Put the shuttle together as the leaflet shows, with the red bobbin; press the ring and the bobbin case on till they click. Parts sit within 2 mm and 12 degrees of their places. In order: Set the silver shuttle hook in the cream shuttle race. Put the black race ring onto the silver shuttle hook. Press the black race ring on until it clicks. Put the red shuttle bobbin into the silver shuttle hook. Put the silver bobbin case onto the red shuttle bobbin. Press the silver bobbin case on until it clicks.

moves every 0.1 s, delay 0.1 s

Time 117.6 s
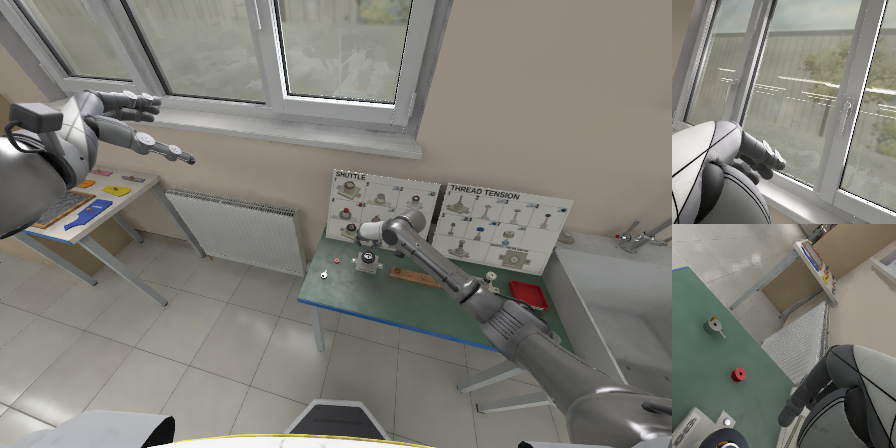C546 R527672385502596529404493527023t514522634i516577636m507546576r489544568e595628291 L430545345547547574563541434104t509510633i525388635m506387635r489387631e352525242

R456497483504498507500m500500502r500500502e479515491
R455507485t500499500m500500502
R458518490501500497500
R464526495500500492500
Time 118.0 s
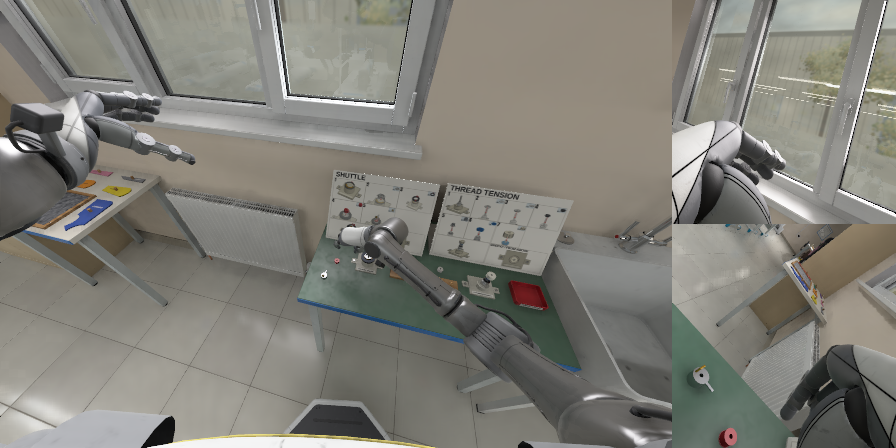C546 R508673379495594533404486524032t513517634i516583636m507547579r489544571e587634287 L430545345547547575563541434104t509510633i525388635m506387635r489387631e352525242

R476528500500500491500
R488526504501501493500
R497519504
R500512502501500499500e497497505
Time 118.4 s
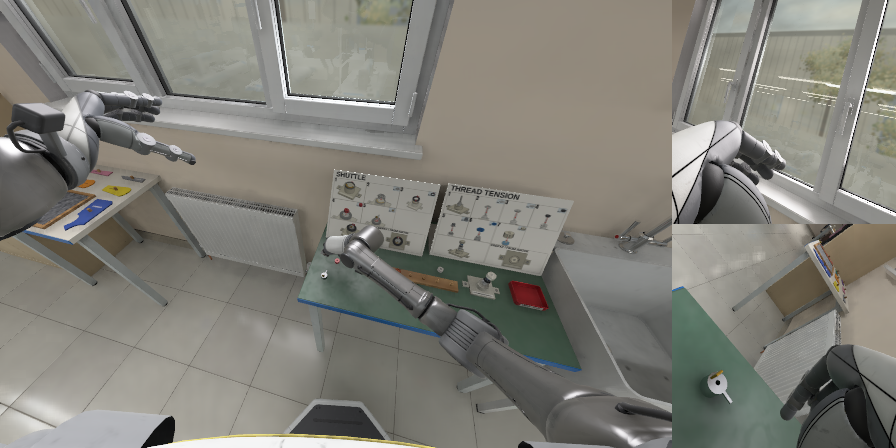C546 R500685379506594533403497525032t513517634i516583636m507547580r489544571e575636289 L430546345547547575563541434104t509510633i525388635m506387635r489387631e352525242

R502505501
hold
R501500499
hold
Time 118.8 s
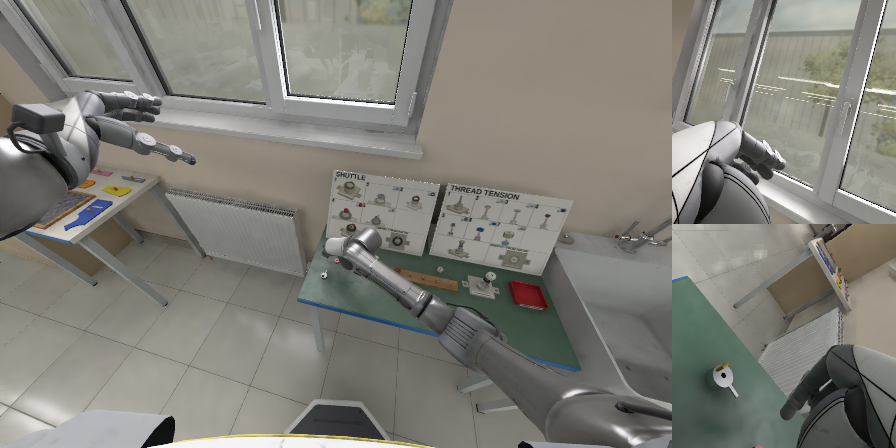C546 R500687380506594534403497525032t513517634i516583636m507547580r489544571e574635290 L430545345547547575563541434104t509510633i525388635m506387635r489387631e352525242

hold
hold
R501504501t501504500i500495500
R501509502t501506500i500494500
R502511503i500494500
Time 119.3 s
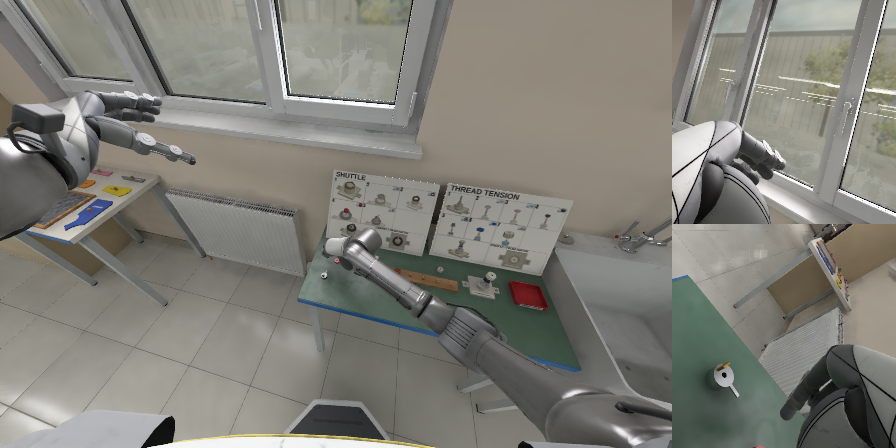C546 R500688381506594534403497525031t513518634i516583636m507547580r489544571e574635290 L430545345547547575563541434104t509510633i525388635m506387635r489387631e352525242

R502511503501500500500t501505500i500493500
R502510503t501504500i500493500
R502508502t501504500i500493500
R501505501t501505500i500493500
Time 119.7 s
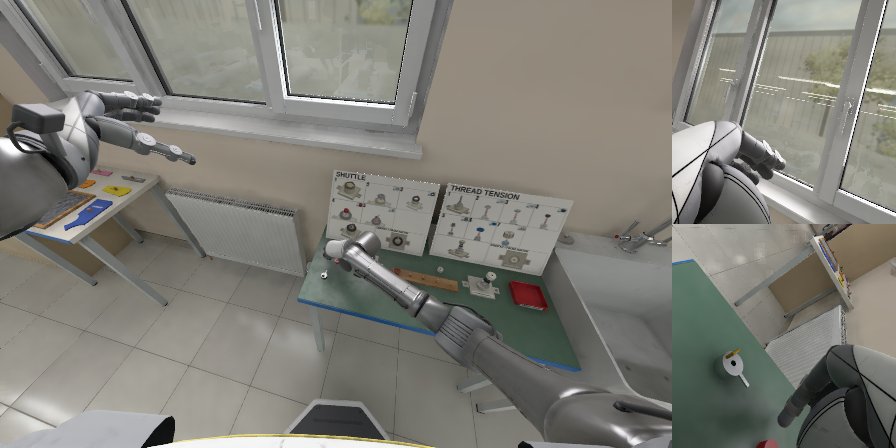C546 R500694382506594534403497525019t514525634i516573636m507547580r489544571e572635291 L430546345547547575563541434104t509510633i525388635m506387635r489387631e352525242

R501503500t501505500i501493500
Rt501505500i501493500
Rt501505500i501493500
Rt501506500i500493500
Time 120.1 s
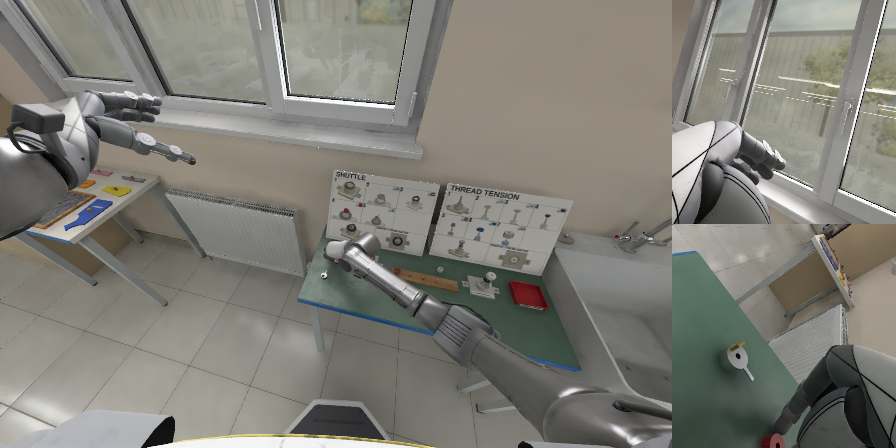C546 R500695383506594535403497525011t515529635i517565636m507547580r489544571e571635291 L430545345547547575563541434104t509510633i525388635m506387635r489387631e352525242

Rt500503499i500496499
Rt501507498i501493497m500500498r500500499
Rt501509497i502492496m500500496r500500497
Rt501510498i502491497
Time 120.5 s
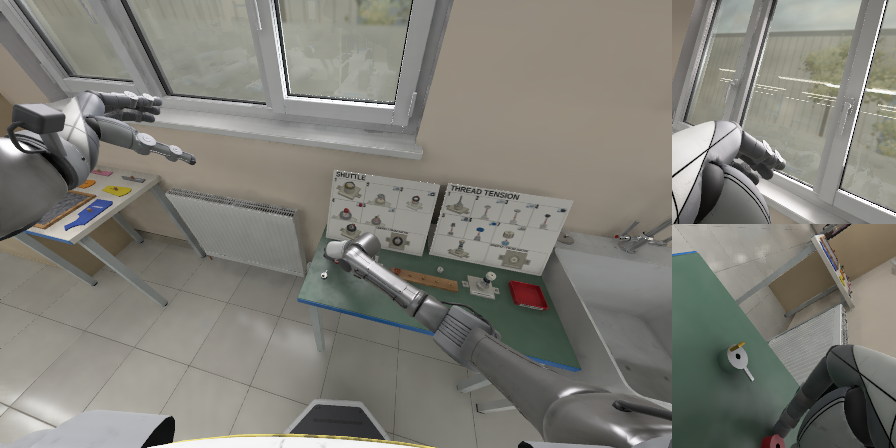C546 R500695383506594535403497525009t515530634i517562636m507547579r489544570e571635291 L430546345547547575563541434104t509510633i525388635m506387635r489387631e352525242

Rt501510498m500500497r500500497
Rt501509498i501492498m500500497r500500497
Rt501509498i501491498m500500497r500500497
R500499499t501509498m500500497r500500497
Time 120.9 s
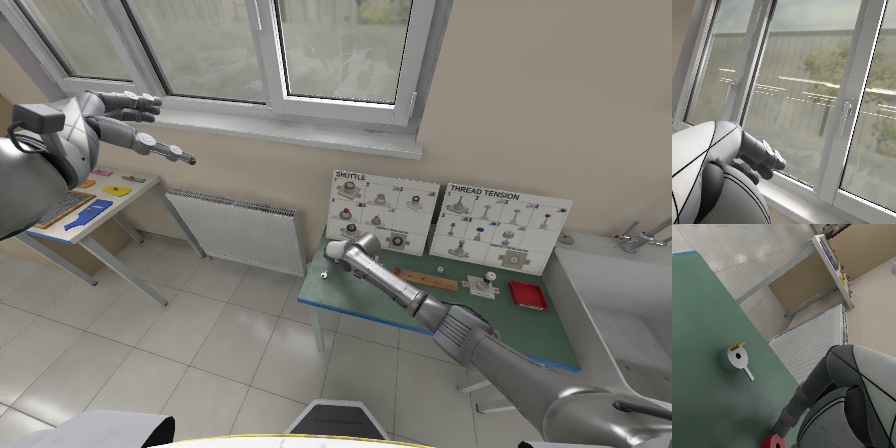C546 R500695383506594535403497525008t515530634i518562636m507547574r489544566e571635291 L430545345547547575563541434104t509510633i525388635m506387635r489387631e352525242

R501493499t501510498m500500497r500501497
R501486500t501510498m500500497
R504475500500500502500t501507499i501493498m500501498r500501499
R507465499500499504500i501494498m500501500
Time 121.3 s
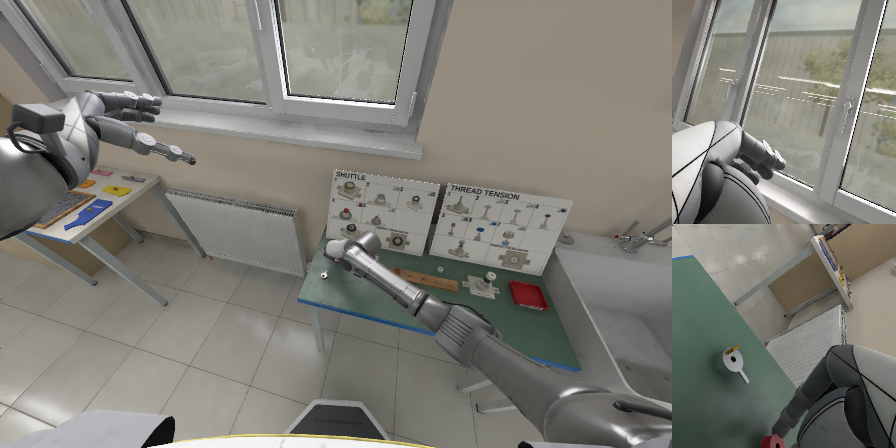C546 R500691383506594534403497525008t515531634i518562636m507547571r489545563e574634291 L430546345547547575563541434104t509510633i525388635m506387635r489387631e352525242

R515459498500498508500t501506499m500500502r500500501
R525458498501498510500r500500502
R535464497t501507498i501493497
R542474496500500501500t501508498i501492497
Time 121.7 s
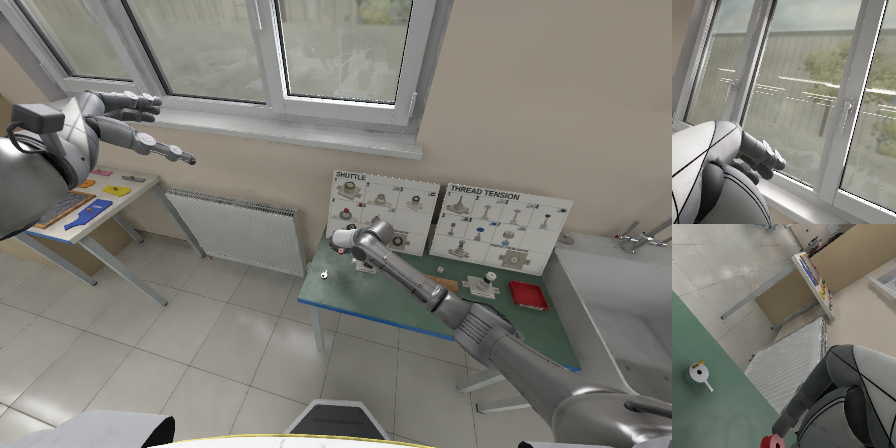C546 R508674383495593536404486523008t515530635i518563636m507548572r489545564e588632290 L430545345547547574563541434104t509510633i525388635m506387635r489387631e352525242

R545489496499501495500t501509498m500500499r500500499
R544502497499501491500t501509498i501491497r500501498
R535512498499501492500t501509498m500500498
R524516498499501495500t501508498i501492498
